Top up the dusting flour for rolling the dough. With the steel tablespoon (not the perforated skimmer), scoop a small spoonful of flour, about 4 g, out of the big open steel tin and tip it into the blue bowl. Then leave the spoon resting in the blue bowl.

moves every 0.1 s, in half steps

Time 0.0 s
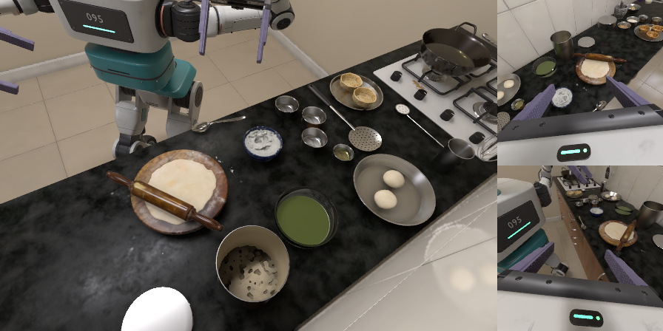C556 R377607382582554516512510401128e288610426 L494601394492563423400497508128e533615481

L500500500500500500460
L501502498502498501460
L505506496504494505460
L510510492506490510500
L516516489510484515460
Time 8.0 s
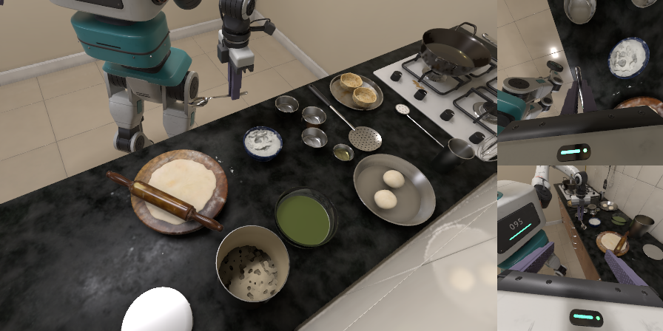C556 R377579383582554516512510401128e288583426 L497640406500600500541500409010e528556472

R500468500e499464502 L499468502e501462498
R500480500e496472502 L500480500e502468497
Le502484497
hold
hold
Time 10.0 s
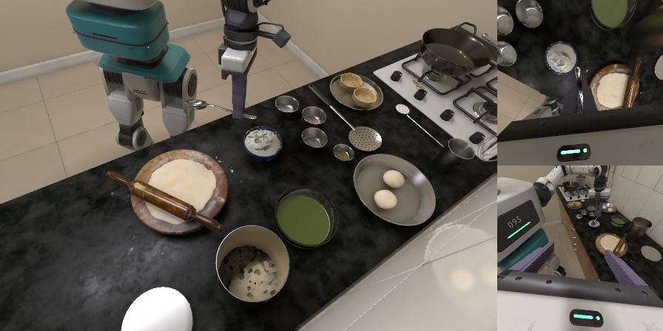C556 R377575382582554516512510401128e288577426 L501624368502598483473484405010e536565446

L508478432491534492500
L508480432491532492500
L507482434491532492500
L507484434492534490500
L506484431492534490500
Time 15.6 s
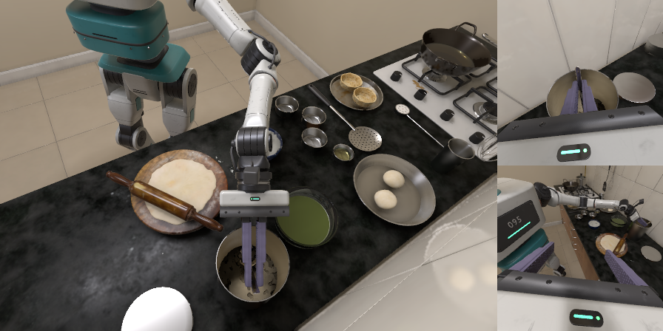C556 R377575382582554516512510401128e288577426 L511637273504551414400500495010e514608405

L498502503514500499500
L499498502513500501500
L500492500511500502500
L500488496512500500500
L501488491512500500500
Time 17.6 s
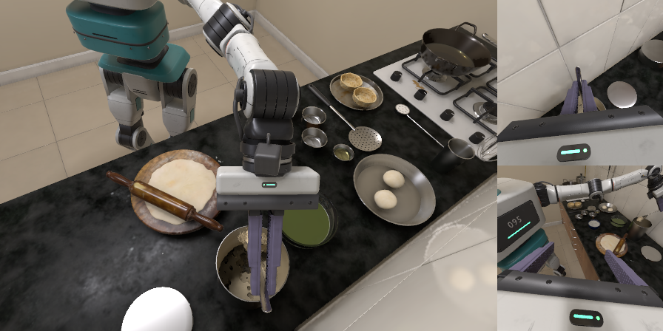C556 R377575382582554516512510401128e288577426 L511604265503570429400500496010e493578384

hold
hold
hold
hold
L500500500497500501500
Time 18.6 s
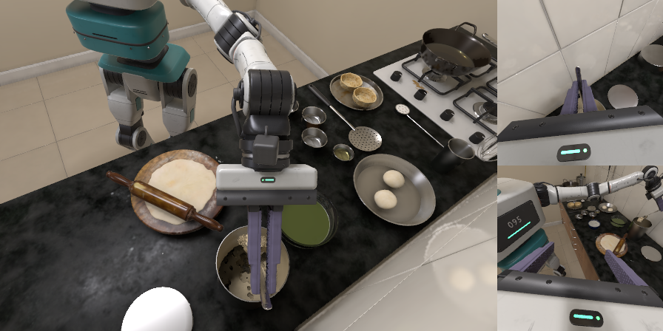C556 R377575382582554516512510401128e288577426 L511603265504565424400500495010e499585387

L501498503490502501500
L501498503488500500500
L498498503491500499500
L498500503491500499500
L501500503493500500500
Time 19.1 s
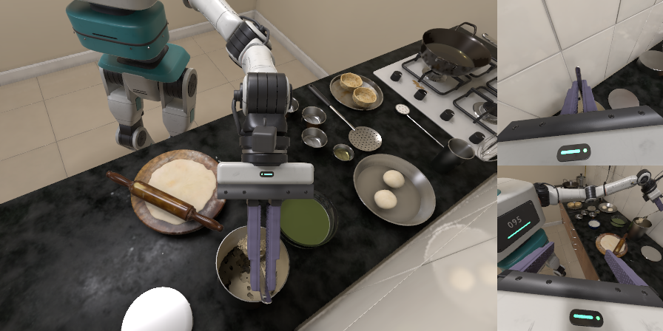C556 R377575382582554516512510401128e288577426 L511603266503558419400500496010e506591392

L501500503496500500500
hold
hold
hold
hold
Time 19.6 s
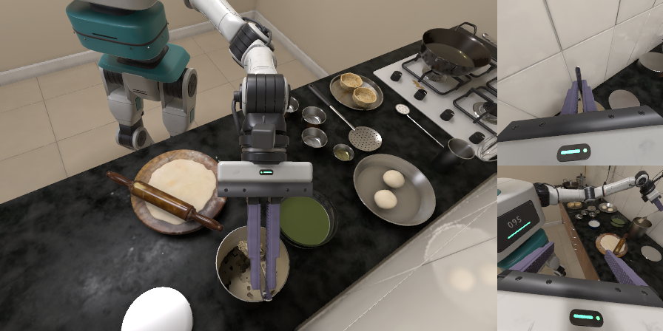C556 R377575382582554516512510401128e288577426 L511603267503556417400500496010e507592393

hold
hold
hold
L500498500
L500498500504500500500
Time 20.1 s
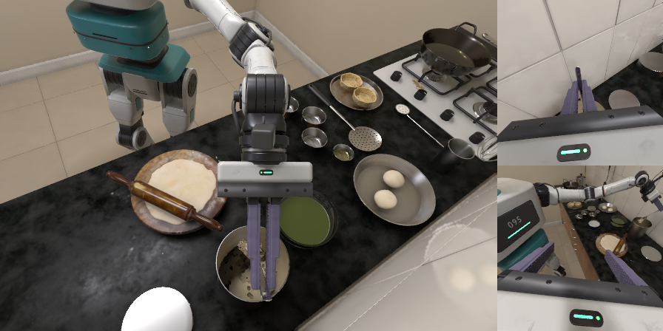C556 R377575382582554516512510401128e288577426 L511603267503556417400500496010e507592393

L499498502511500502500
L499496506516502500500
L498496515520504498500
L495500525524508498500
L490506536528514500500
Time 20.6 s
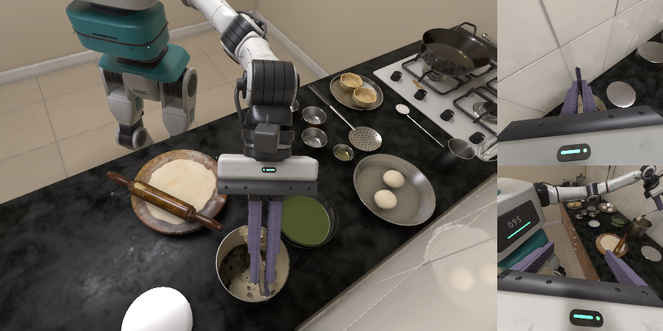C556 R377575382582554516512510401128e288577426 L511602269502566425400500498010e502584388

L486510550531518500500
L486516566527522498500
L484520577523524497500
L486522582517524499500
L484522586513524498500
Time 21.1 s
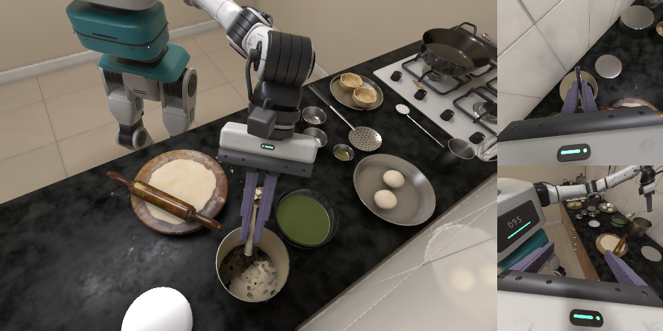C556 R377575382582554516512510401128e288577426 L506607287490583445402501519010e507584392

L483524590510526499500
L484526593507526500500
L486526594506524501500
L486528594504524500500
L486530594503524499500
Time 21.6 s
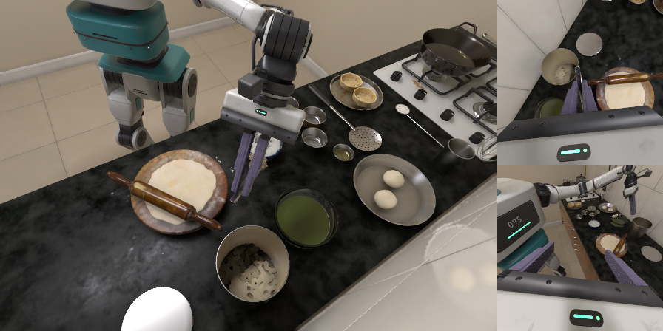C556 R377575382582554516512511401128e288577426 L502614312480586453409501541010e524590411

L487532595502524501500
L486534597501524503500
L486534597501524503500
L487536592498522503500
L491536585497520505500
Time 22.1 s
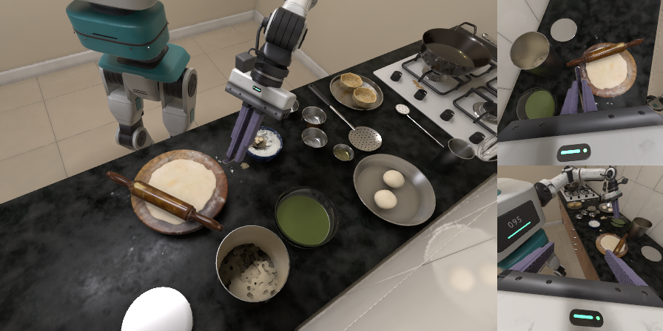C556 R377575382583554516512511401128e288577426 L499623337470585457420501559010e536571439

L496534572497516505500
L498530557497512505500
L498522538498508503500
L498512522499506502500
L501506510
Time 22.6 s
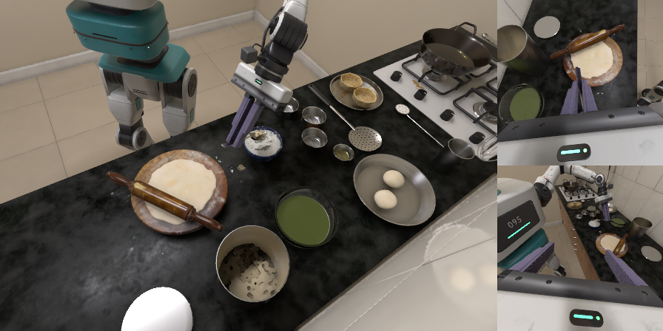C556 R377575383582554516512510401128e288577426 L498630351462583458426500567010e535561452

L501502503
hold
hold
hold
hold
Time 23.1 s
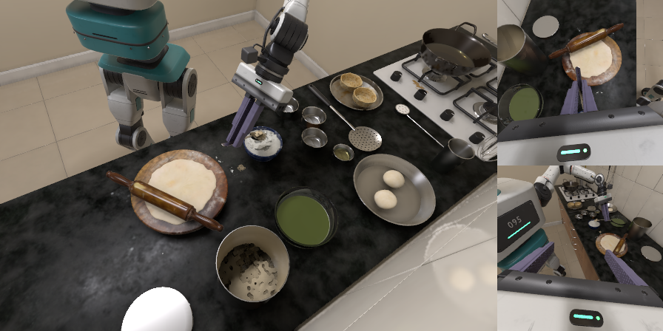C556 R377575382582554516512510401128e288577426 L498630351462583459426500568010e535561452

L502498501496500502500
L504494505491500507500
L509488512486500512500
L513484517480500518500
L516482519475500522500
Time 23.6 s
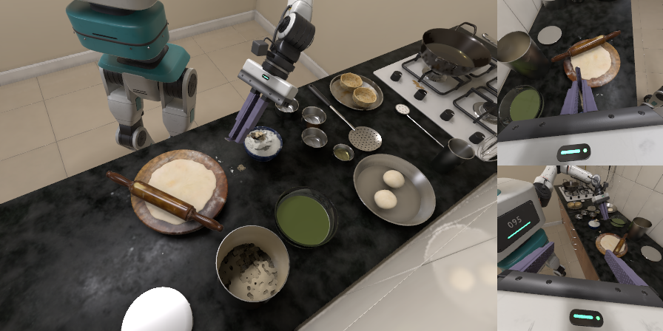C556 R377575382583554516512510401128e288577426 L500628354455574450426500567010e535561460

L518480520474500524500
L521480524474500524500
L524480526474502524500
L525480529474502524500
L526480527473500526500
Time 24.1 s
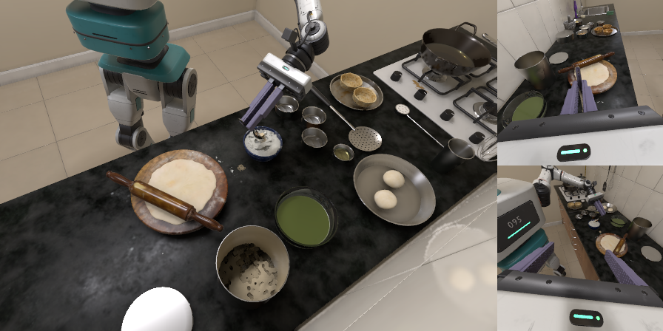C556 R377575382582554516512510401128e288577426 L506622360440547435426500568010e534572476

L526482530473500526500
L528484531474502524500
L528486531474500524500
L528488531474500524500
L528492531474500524500e485566517
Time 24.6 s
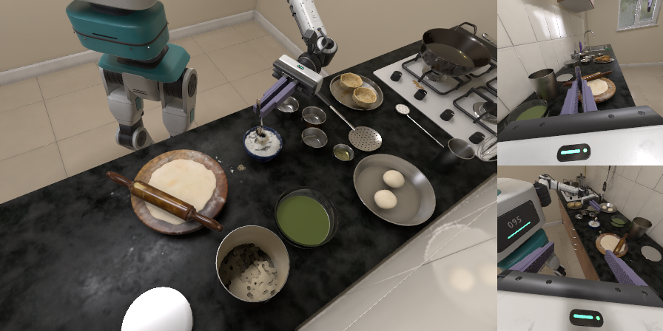C556 R377575382582554516512510401128e288577426 L514618369433514427426500567010e531589485

L526494530475500522500
L521496524481500516500
L512498514489500510500
L506500506495502504500
hold
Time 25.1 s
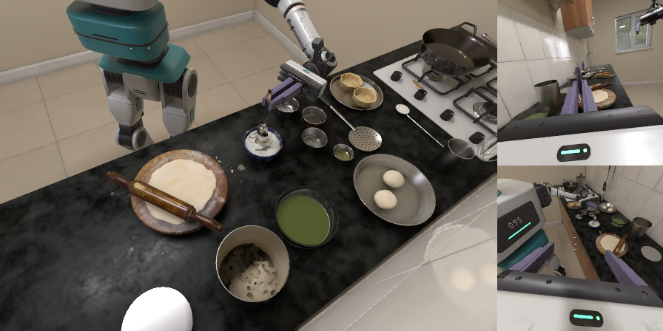C556 R377574383582554516512510401128e288577426 L518617374433494426426500567010e528599486

L500500500500500500500
hold
L498500499
L496500495504500498500
L493500491507500492500
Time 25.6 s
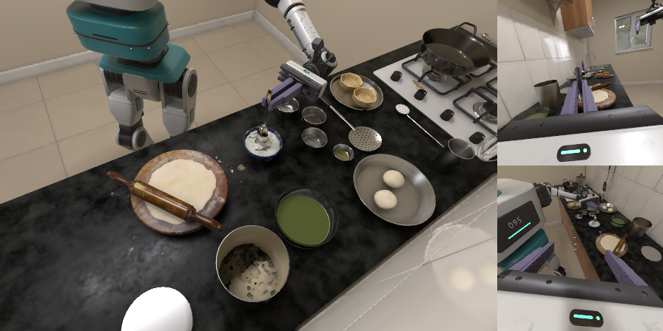C556 R377575382582554516512510401128e288577426 L518617373433494426426500567010e529599486

L486500485514500485500
L478502478521500480500
L476506474525500478500
L476508474528500477500
L476510474528498477500
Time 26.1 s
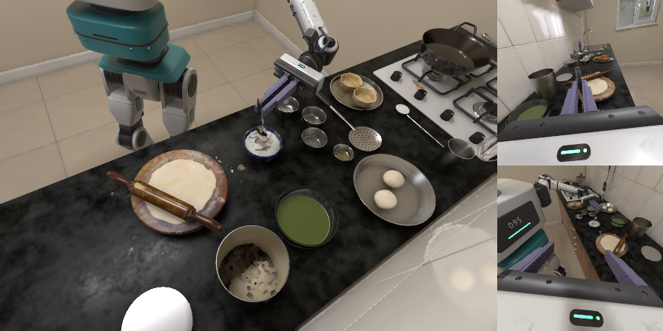C556 R377575382582554516512510401128e288577426 L513619368434521428426500568010e531585484

L476514474527498474500
L479518476527500474500
L482522480527500474500
L484524481526500476500
L484526484526500476500
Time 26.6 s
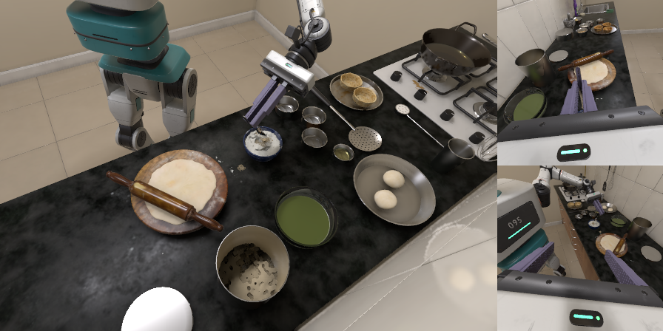C556 R377575382582554516512510401128e288577426 L507624361443554438426500567010e534568475

L488530486529500475500
L488534488529500475500
L492538490527500474500
L495540492527498474500
L496544495527498474500
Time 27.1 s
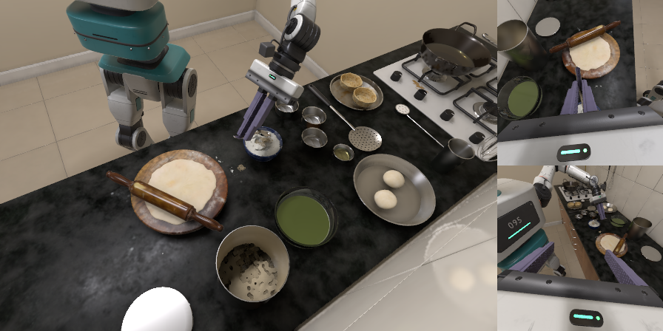C556 R377575382582554516512510401128e288577426 L504633358460580456426500567010e533557460

L495546497527500474500
L498548499527500474500e503510437
L500550500526500476500
L503542499521498480500
L502536501516498484500
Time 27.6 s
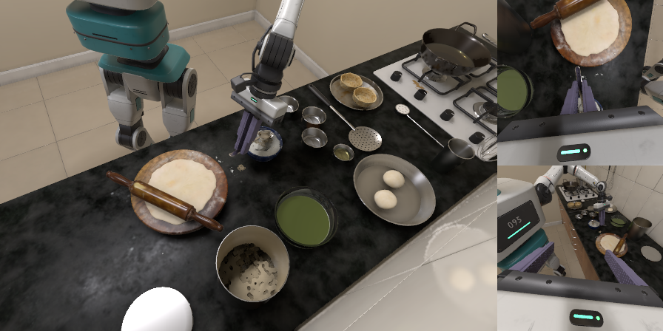C556 R377575382582554516512510401128e288577426 L504646358480595477426500567010e534560443

L501534503515500486500
L502536501514500488500
L503534499512500488500
L500530500511500490500
L500522500507500492500
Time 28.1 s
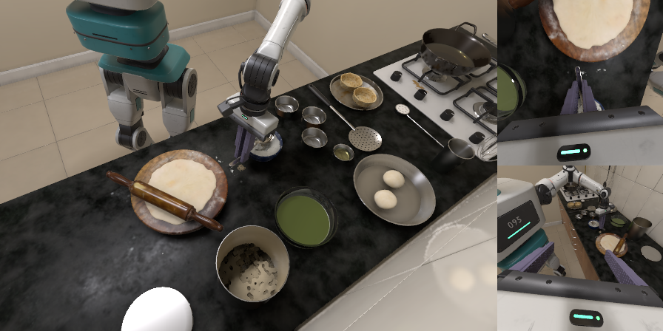C556 R377575382582554516512510401128e288577426 L504655358491599490426500567010e535573434

L500514500505500496500
hold
hold
hold
hold
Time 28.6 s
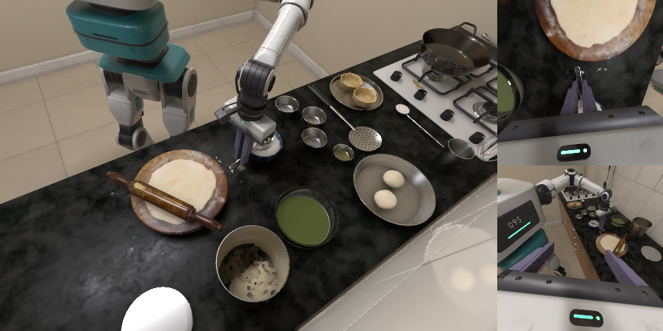C556 R377575382582554516512510401128e288577426 L504657358493599492426500567010e535577433

hold
hold
hold
hold
hold
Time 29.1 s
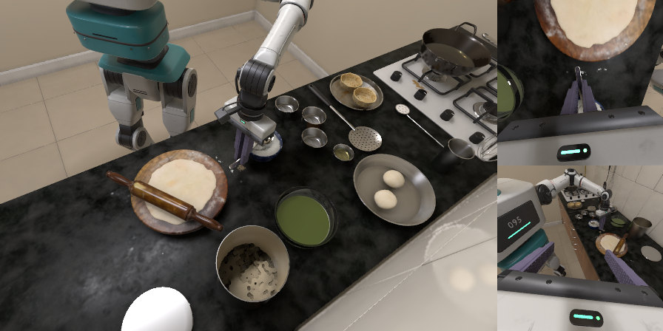C556 R377575382582554516512510401128e288577426 L504657358493599492426500567010e535577433

hold
hold
hold
hold
hold
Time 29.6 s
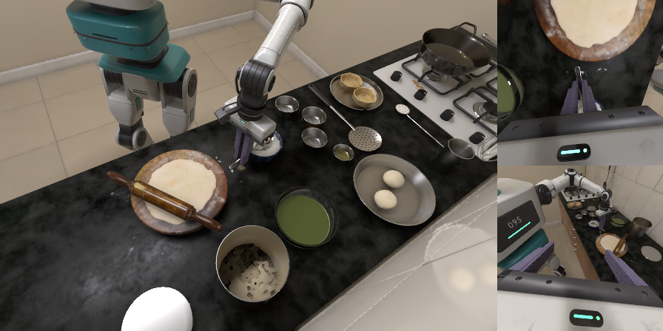C556 R377575382582554516512510401128e288577426 L504657358493599492426500567010e535577433

hold
hold
hold
hold
hold
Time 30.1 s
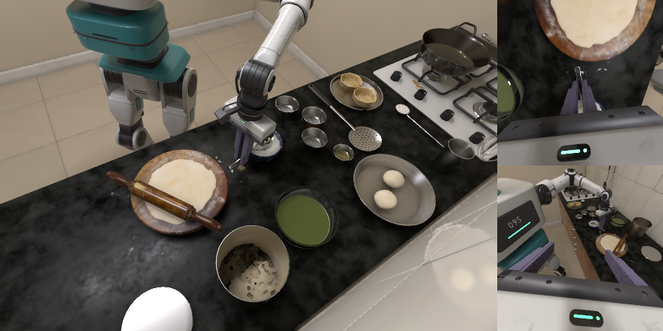C556 R377575382582554516512510401128e288577426 L504657358493599492426500567010e535577433

hold
hold
hold
hold
hold
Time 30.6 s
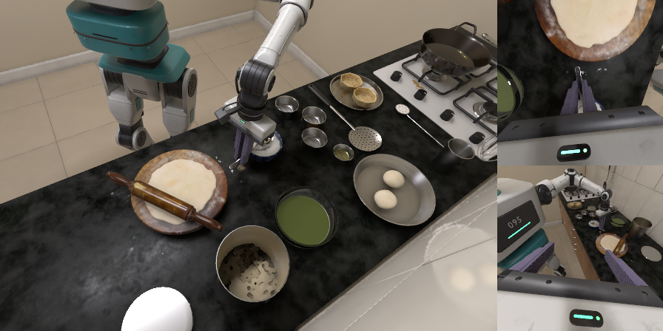C556 R377575382582554516512510401128e288577426 L504657358493599492426500567010e535577433

hold
hold
hold
hold
hold
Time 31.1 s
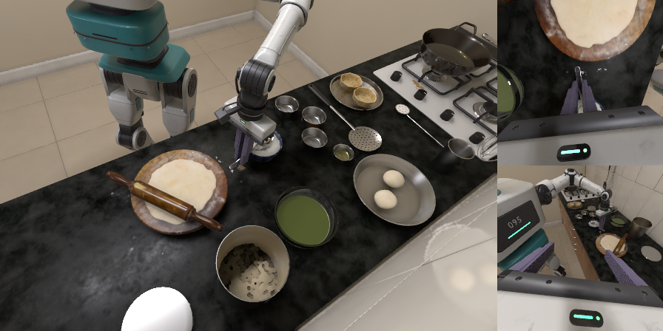C556 R377575382582554516512510401128e288577426 L504657358493599492426500567010e535577433

hold
hold
hold
hold
hold
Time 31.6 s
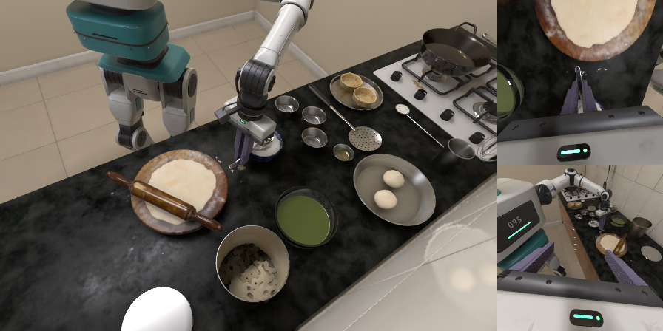C556 R377575382582554516512510401128e288577426 L504657358493599492426500567010e535577433

hold
hold
hold
hold
hold
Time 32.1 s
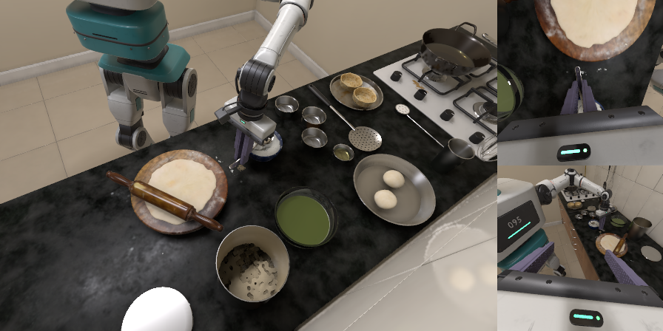C556 R377575382582554516512510401128e288577426 L504657358493599492426500567010e535577433

hold
hold
hold
hold
hold
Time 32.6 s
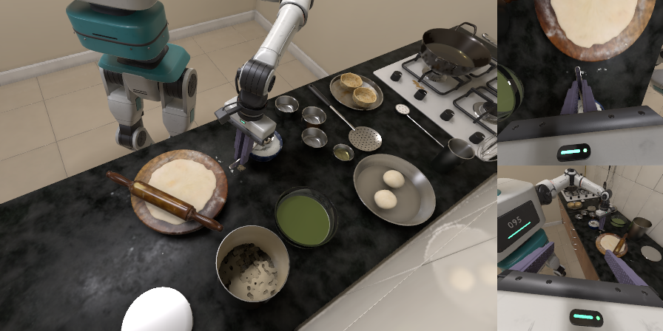C556 R377575382582554516512510401128e288577426 L504657358493599492426500567010e535577433

hold
hold
hold
hold
hold
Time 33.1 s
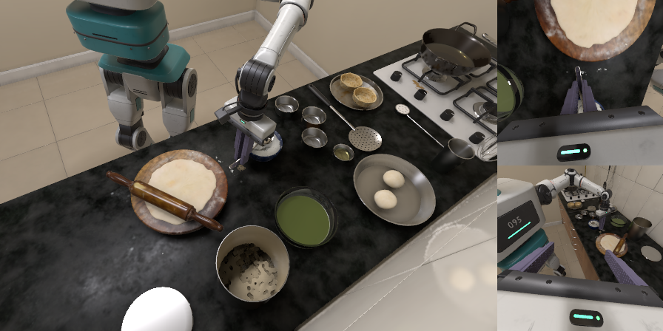C556 R377575382582554516512510401128e288577426 L504657358493599492426500567010e535577433

hold
hold
hold
hold
hold
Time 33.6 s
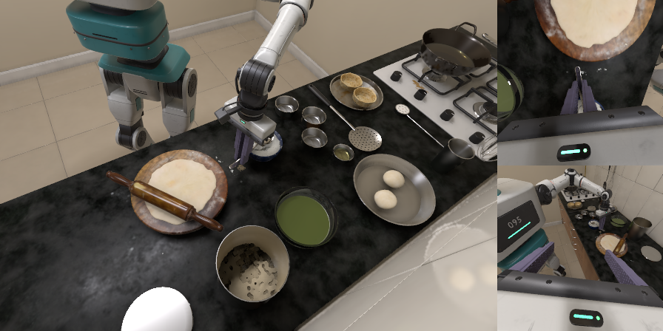C556 R377575382582554516512510401128e288577426 L504657358493599492426500567010e535577433

hold
hold
hold
hold
hold
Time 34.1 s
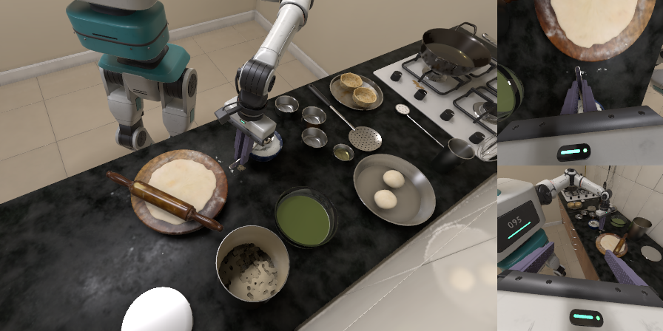C556 R377575382582554516512510401128e288577426 L504657358493599492426500567010e535577433

hold
hold
hold
hold
hold
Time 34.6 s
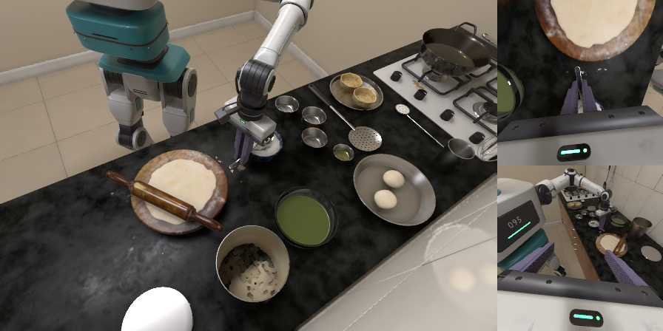C556 R377575382582554516512510401128e288577426 L504657358493599492426500567010e535577433

hold
hold
hold
hold
hold
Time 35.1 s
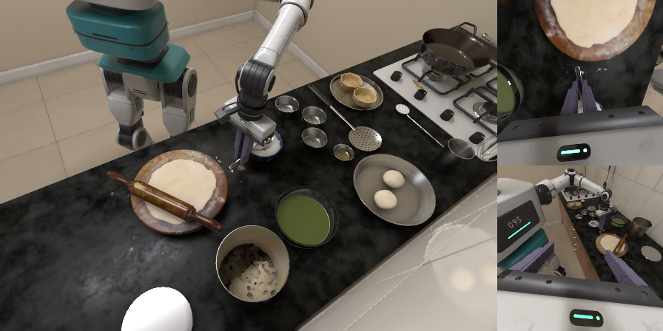C556 R377575382582554516512510401128e288577426 L504657358493599492426500567010e535577433

hold
hold
hold
hold
hold
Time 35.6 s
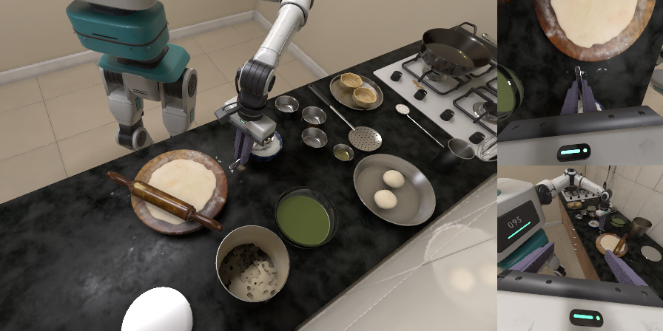C556 R377575382582554516512510401128e288577426 L504657358493599492426500567010e535577433

hold
hold
hold
hold
hold
